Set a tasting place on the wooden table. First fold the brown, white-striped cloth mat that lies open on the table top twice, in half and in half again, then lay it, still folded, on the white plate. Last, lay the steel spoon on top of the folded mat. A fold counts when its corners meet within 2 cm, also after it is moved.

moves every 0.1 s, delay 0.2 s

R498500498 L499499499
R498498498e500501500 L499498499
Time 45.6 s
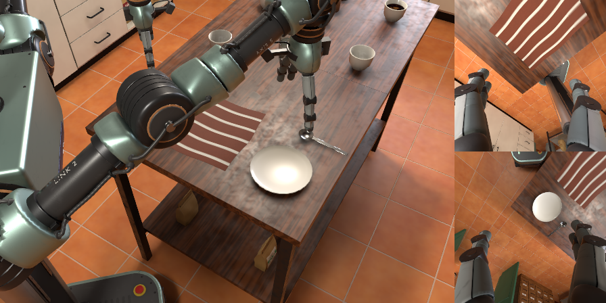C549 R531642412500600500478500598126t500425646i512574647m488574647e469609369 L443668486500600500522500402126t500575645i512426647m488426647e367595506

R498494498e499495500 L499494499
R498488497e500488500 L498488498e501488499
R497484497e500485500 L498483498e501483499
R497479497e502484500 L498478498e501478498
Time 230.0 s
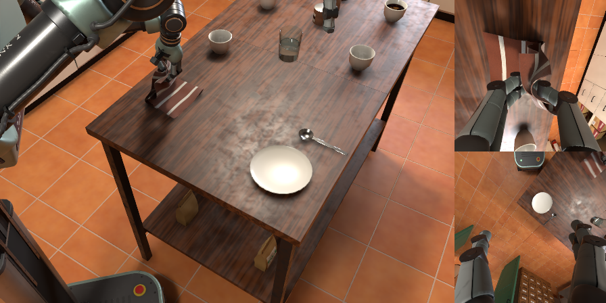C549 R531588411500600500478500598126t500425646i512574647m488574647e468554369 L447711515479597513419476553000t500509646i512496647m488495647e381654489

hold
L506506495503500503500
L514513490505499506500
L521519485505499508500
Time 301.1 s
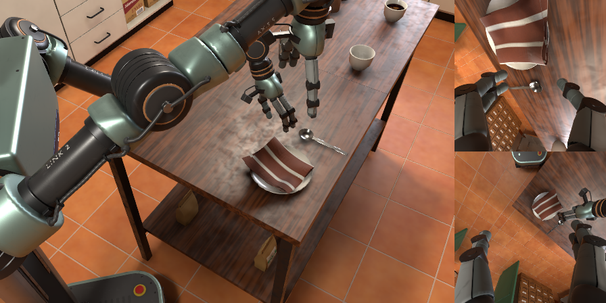C549 R531633412500600500478500598126t500425646i512574647m488574647e468599369 L532708462533592480452535581077t500552646i512458644m488457644e442686457

L511502510508504498500t500492493i500501498m500501498
L511503509507504498500t500497501i500503498m500503498
L511504509507504498500t500499500i500500499m500500499
L511504509507504498500t500498499i500501500m500501500
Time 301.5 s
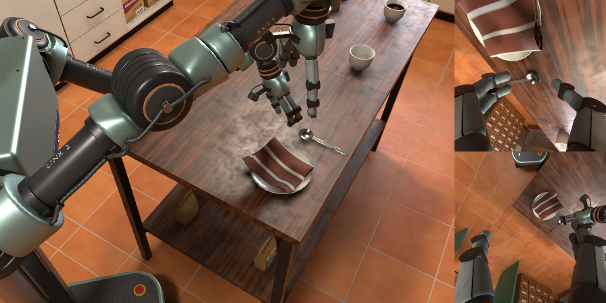C549 R531633412500600500478500598126t500425646i512574647m488574647e468599369 L537709467534593488458527587063t500542642i512462640m488462640e444683457

L510505509507504498500t500494497i500502500m500502500
L510505508507504499500t500499497i500499500m500499500
L510506508507504499500t500500497
L510506507507504498500
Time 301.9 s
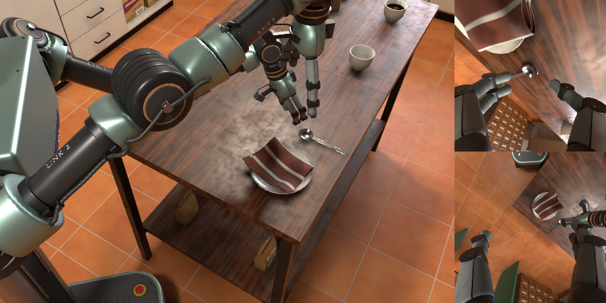C549 R531633412500600500478500598126t500425646i512574647m488574647e468599369 L542711471536593495464519591058t500539641i512463639m488463639e447680457

L509507507507504498500
L508507507507504498500
L509507507507504498500
L509508507507504498500
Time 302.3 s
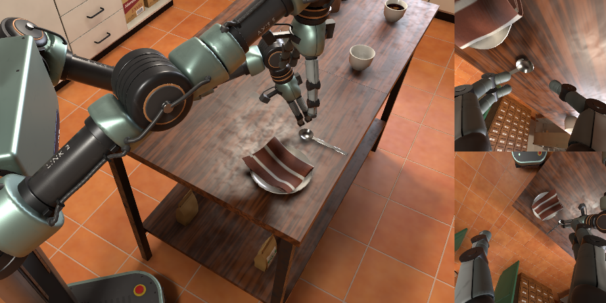C549 R531633412500600500478500598126t500425646i512574647m488574647e468599369 L547715475537593502470510595059t500539638i512462639m488462639e449677457

L509507507506504498500
L509508507506504499500
L509507507507503499500
L507506505506503498500
